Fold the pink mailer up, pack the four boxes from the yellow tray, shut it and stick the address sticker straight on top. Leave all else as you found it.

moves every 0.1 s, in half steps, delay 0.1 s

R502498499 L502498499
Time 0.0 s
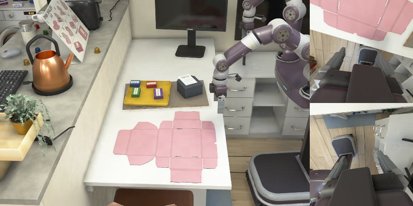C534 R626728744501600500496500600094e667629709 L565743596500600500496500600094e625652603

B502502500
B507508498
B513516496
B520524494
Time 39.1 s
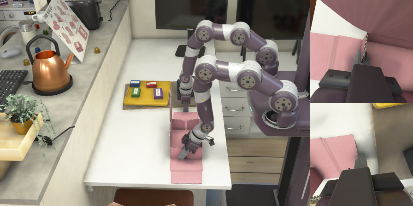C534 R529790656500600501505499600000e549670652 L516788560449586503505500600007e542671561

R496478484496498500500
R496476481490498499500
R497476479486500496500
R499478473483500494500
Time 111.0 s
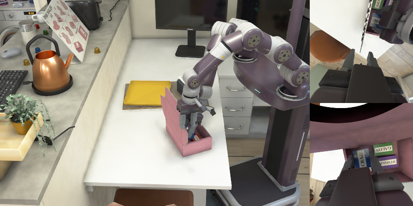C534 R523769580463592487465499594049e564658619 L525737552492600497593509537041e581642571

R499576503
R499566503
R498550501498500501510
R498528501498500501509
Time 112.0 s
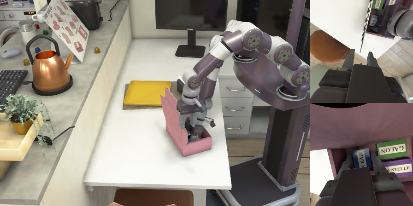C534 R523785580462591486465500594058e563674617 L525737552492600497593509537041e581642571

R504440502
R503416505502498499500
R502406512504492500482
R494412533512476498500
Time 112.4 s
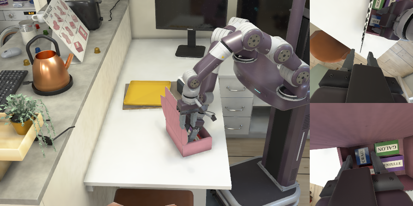C534 R525773580462591486465500594058e564663619 L525737552492600497593509537041e581642571

R486422556520458495500
R477440573525444495500
R470454581527436494500
R468462585528432493500
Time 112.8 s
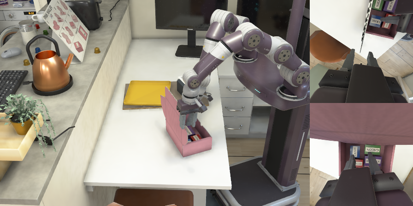C534 R523756590467593487441490580040e563645627 L525737552492600497593509537041e581642571

R469464584527432491500
R470460586525430491500
R469458591525426491500
R465456593522422490500
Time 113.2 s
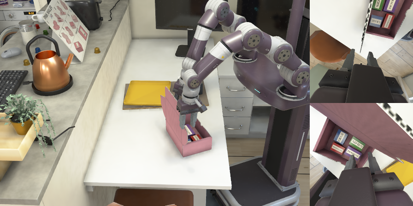C534 R518748608477597491409482539040e559638640 L525737552492600497593509537041e581642571

R465458593521420488500
R450466574516428488500
R429476545513442490500
R422488512509462495500
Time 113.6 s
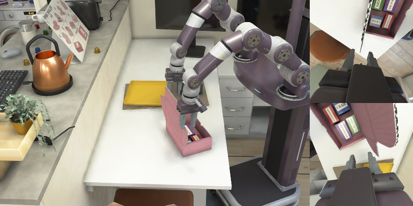C534 R510738626488599495402488482040e556634652 L525736553492600497593509537041e581642571

R431500488503484498500
R454506484502496499500
R479506491
hold
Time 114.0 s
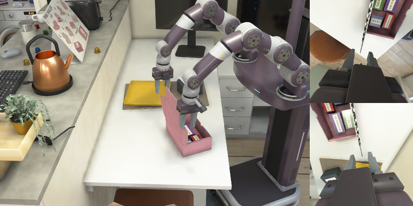C534 R497737626493600497407492465040e549641651 L525737552492600497593509537041e581642571

hold
R497506502 L496506500
R497526502502500495500 L493524499502500495500
R498546501503498489500 L493542499503500489500
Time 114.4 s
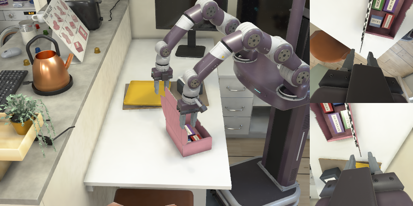C534 R497737625492600497407492465040e549641651 L525737552492600497593509536041e581642571

R497554499502498487500 L493548499506502487500
R497546499499498489480 L494542501508502491480
R498528501 L497526502
hold
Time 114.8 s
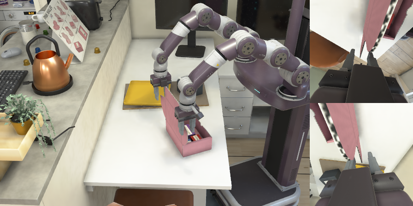C534 R497746625500600498407500464031e544648649 L524745552499600502593500536035e576650569

hold
R497502502500500500480 L496502500500500500480
hold
hold
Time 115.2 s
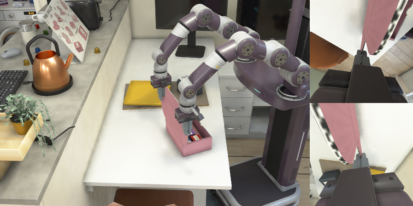C534 R497747625500600498407500464002e543649649 L524746552499600502593500536002e575650569

hold
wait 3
R496506500
R501506502500510500500 L499504503500492500500
R510506506500532500500 L508504507500472500500
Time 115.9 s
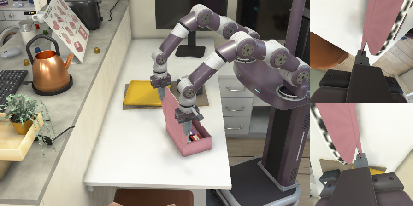C534 R497747625501600498407500464002e543649649 L524746552499600502593500536002e575650569

R522506506500556500500 L516504512500450500500
R530506504500574500500 L520504519502432499500
R534506499499584498500 L522504527501418497500
R536504491501590497500 L520504532501410497500
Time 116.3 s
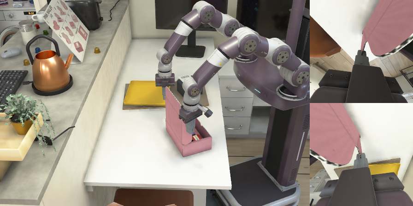C534 R503747626499600497400499507002e546645650 L529746555497600502571501570002e578647570

R535504485501592497500 L517504539501408497500
R534506479499592498500 L512504541502406499500
R532506475498592501500 L506504543503408501500
R530506472496588500500 L501506543504412502500
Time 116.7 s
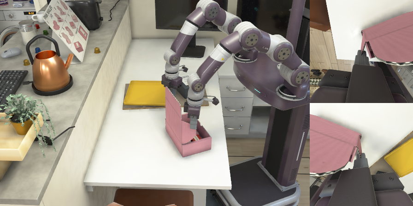C534 R511747623496600498427498569002e550641648 L532746563496600499510501599002e580643575

R525508472494580501500 L498506540505420504500
R520510475491568505500 L496508534502432508500
R516514484489548509500 L501512527501452513500
R517518497484518512500 L510516517502482520500
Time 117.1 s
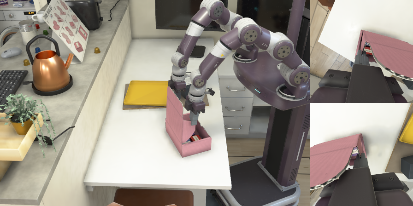C534 R516748617490599497474500597002e554639644 L533747571490599496457500590002e581641580

R517522509481498515500 L517520509502504524500
R514524517484490516500 L517522506499510523500
R511524524487490517500 L516522512498510522500
R515528519488494516500 L509518520502508520500
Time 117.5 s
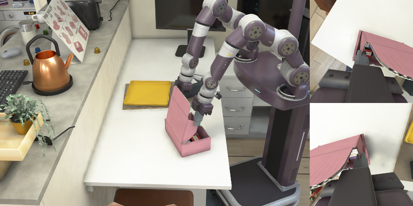C534 R520751619475596486471507596003e557637645 L536750572472596494460493591003e585638582

R516526507492500514500e508498491 L507514512496502518500e523496501
R513522502497506511500 L509516508489492513500e519500510
R507520505500506512500 L509516508485490511500
R507518508500504512500 L505514509490494510500
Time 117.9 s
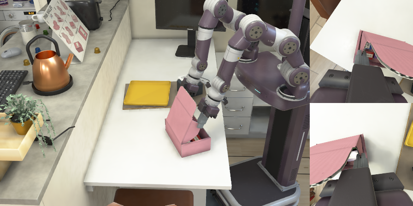C534 R522754620460590483469504595002e558637643 L539754572459590488463495593002e586638583

R509520511500502516500 L506516506490496515500
R512532514495500528500 L511528503486500524500
R515542514491498537500 L515538503483502535500
R515546514489498541500 L516542505483502539500
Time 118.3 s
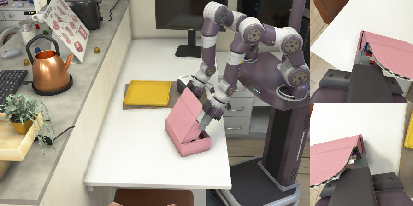C534 R525758621445581480468502595002e558643638 L542758573445581480463498593002e587643587

R511546515489498538500 L512542505485500538500
R507544512490500535500 L506540503486500536500
R506536510490500527500 L505532502489498529500
R501516506497500506500 L502512499496498509500
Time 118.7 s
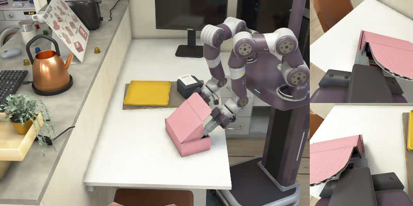C534 R527766622425560473466501594002e554665626 L545766575425561473465499594002e582660592

R496496505504500486500 L495492496503498489500
R489480501508502470500 L488476495509498474500
R485472502513500463500 L484468493511498466500
R479470500516498459500 L481464490511500462500
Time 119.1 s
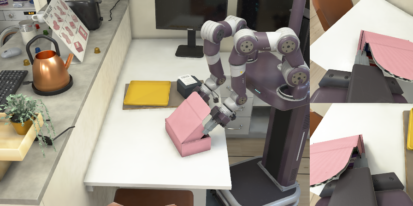C534 R527763622432569475466501594002e554661628 L544763574433570476465499594002e583657591

R480472502516496463528 L481466490507502464528
R488484502510498476500 L486480492504502479500
L491492496
hold
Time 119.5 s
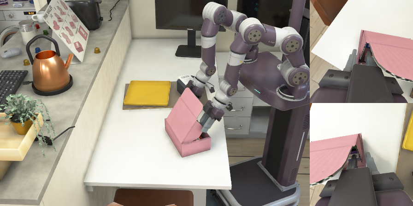C534 R525758622448584481464499593030e557643639 L542757573449584482467501595030e587643586

R498498501 L498496501
R507484505 L507484505
R517466509 L515466510
R527450512 L526448513
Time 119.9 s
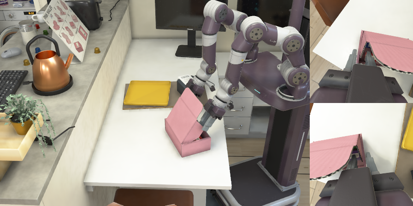C534 R526755623448584481464499593030e558641639 L544754573448584482467501594030e589642586

R535436513499500498470 L532442505
R539422508498500492500 L532462463502498495500
R536414498496498484500 L523490418503498489470
R525416475488492479500 L503514395502502483500
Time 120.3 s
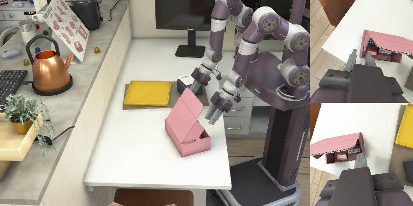C534 R535739625451585480464501593000e571628647 L551745569450585482467500594030e599632585

R513426458481488479500 L483526401499508478500
R500454463485490486500 L473524437494516481500
R491482475493496492500 L472516475492520486500
R488494479495498496500 L473512492491520489500
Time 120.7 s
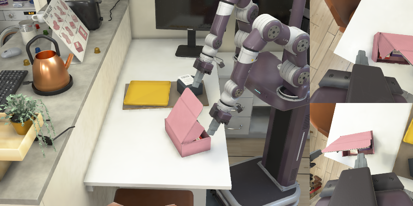C534 R538725616462588470460513591000e585618659 L549749552460590485476505597000e597635573

R486494483495498496500 L473512497492520491500
R484498484 L471514502492522491500
R480498489496498498500 L468510504491522489500
R474490483496498498500 L458512499489530485500
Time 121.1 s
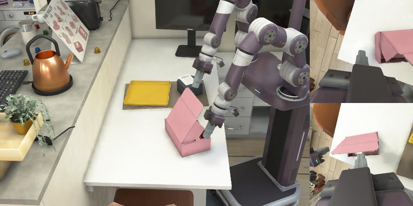C534 R538722610464588468459516590000e585618658 L544750550464592488492510599000e594638571

R475488468496496498500e506496499 L444524486485552478500e454518476
R480496468496496498500e501500486 L430534478484570472500e443534468
R482502485 L422536480488578470500
R486502503497500499500 L418532498492578477500
